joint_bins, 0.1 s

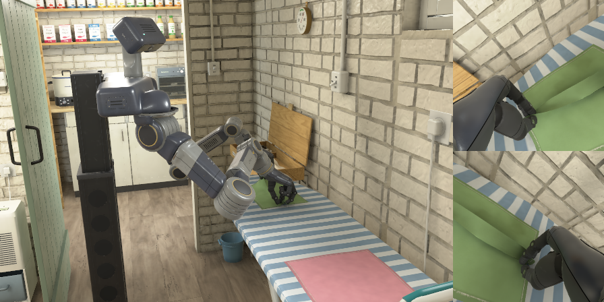R joints 38 56 -88 103 24 -80 63, 506 -94 63, 2 2 -100, 100 -2 2, 7, tips 13 36 122, 23 48 124, 6 69 124, -10 42 59, -22 40 54. L joints 25 30 -46 104 13 -87 30, 515 103 93, 1 -13 -99, -100 2 -1, 0, tips 14 -33 123, 18 -46 124, 6 -49 122, -10 -43 56, -22 -42 51. Torso joints 569. Base. Camera -8 -1461 651, 22 94 -26, 97 -24 -3

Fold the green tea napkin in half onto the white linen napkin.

128 128 128 128 128 128 128 168 128 126 128 127 132 127 128 130 128 128 128 128 128 128 128 128 128 128 128 128 128 128 0 128 128 128 128 128 128 128 128 128 128 128 128 128 128 128 128 128 128 128
